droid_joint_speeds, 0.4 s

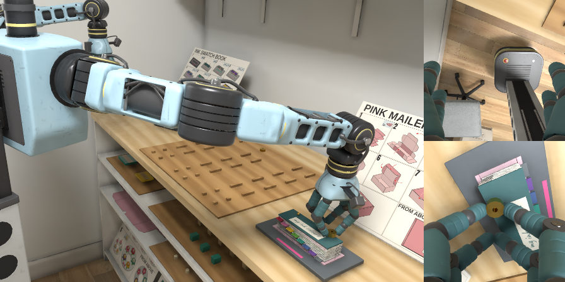R joints 72 96 -86 74 100 -76 -161, 346 -636 66, 5 7 -100, -74 67 1, 14, tips 18 -15 130, 19 16 131, -19 7 128, -19 -8 128. L joints 109 59 -92 115 -75 99 -34, 416 222 237, 0 0 -100, 0 -100 0, 112, tips 19 66 131, 19 -66 131, -19 -66 131, -19 66 131. Torso joints 662. Base. Camera -401 -877 538, 74 56 -36, 62 -79 4

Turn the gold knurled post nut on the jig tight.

[-0.11, 0.02, 0.09, 0.03, -0.13, 0.13, 2.13, 1.00, 0.000, 0.000, 0.000, 0.000, 0.000, 0.000, 0.000, 0.000, 0.000, 0.000, 0.000, 0.000, 0.00, 0.00, 0.00, 0.00, 0.00, 0.00, 0.00, 0.00, 0.000, 0.000, 0.000, 0.000, 0.000, 0.000, 0.000, 0.000, 0.000, 0.000, 0.000, 0.000, 0.000, 0.000, 0.000, 0.000]
